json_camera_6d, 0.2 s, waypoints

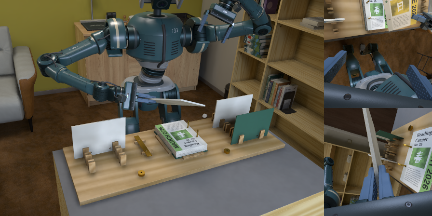R -38 -34 1241, 97 14 22, -12 99 -7, 5. L 217 -318 1321, -41 89 22, -89 -34 -29, 110. Base. Camera 1609, 6 -88 -48
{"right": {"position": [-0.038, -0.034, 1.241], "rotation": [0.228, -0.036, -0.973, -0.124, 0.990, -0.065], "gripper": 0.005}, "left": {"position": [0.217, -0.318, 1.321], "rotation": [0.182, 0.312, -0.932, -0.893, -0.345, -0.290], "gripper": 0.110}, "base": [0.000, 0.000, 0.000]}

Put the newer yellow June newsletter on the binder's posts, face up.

{"right": {"position": [-0.017, -0.014, 1.275], "rotation": [0.062, 0.208, -0.976, -0.158, 0.968, 0.196], "gripper": 0.000}, "left": {"position": [0.216, -0.318, 1.321], "rotation": [0.182, 0.312, -0.933, -0.893, -0.345, -0.290], "gripper": 0.110}, "base": [-0.001, -0.001, 0.000]}
